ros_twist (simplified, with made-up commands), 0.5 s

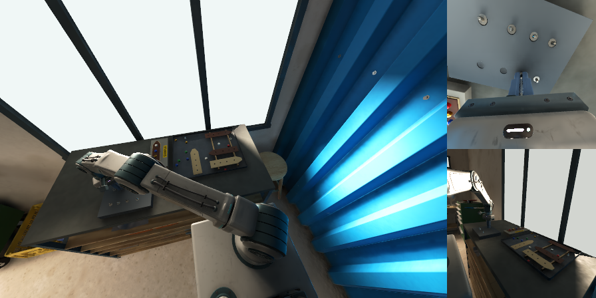R 462 572 45, 0 0 -100, -35 94 0, 4. Base. Camera -2 132 769, 62 -15 -77, -24 -97 0

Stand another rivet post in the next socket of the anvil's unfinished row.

twist: {linear: {x: -0.001, y: -0.002, z: 0.006}, angular: {x: 0.00, y: 0.00, z: 0.00}}
gripper: {position: 0.019}
cmd_vel: {linear: {x: 0.000, y: 0.000}, angular: {z: 0.000}}
